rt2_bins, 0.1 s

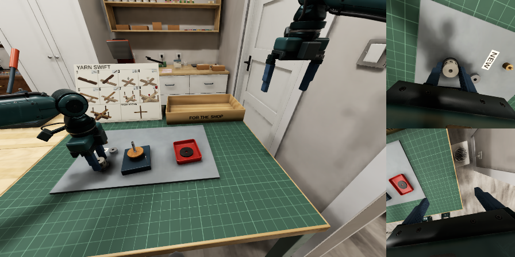R 501 -316 259, 1 0 -100, 0 -100 0, 110. L 481 267 33, 0 0 -100, 100 7 0, 40. Base. Camera 118 -9 380, 84 -8 -54, -10 -99 0

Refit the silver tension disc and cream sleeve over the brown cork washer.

0 128 128 128 128 128 128 0 128 128 128 128 128 128 138 128 128 128
